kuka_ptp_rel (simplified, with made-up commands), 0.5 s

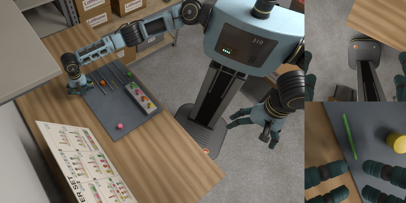R joints 34 54 -15 39 -127 82 9, 429 -634 28, 0 1 -100, -75 66 0, 15, tips 19 -16 109, 19 16 109, -19 16 109, -19 -16 110. L joints 102 38 -76 102 -76 109 -22, 434 126 371, 0 0 -100, 0 -100 0, 112, tips 19 66 131, 19 -66 131, -19 -66 131, -19 66 131. Torso joints 783. Base. Camera 830 -38 965, -48 -22 -85, -48 88 4

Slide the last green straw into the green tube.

R: PTP_REL {A1 -0.23, A2 0.06, A3 0.06, A4 0.39, A5 0.07, A6 0.12, A7 0.24}
L: PTP_REL {A1 -0.01, A2 -0.02, A3 -0.01, A4 -0.06, A5 -0.02, A6 0.00, A7 -0.04}
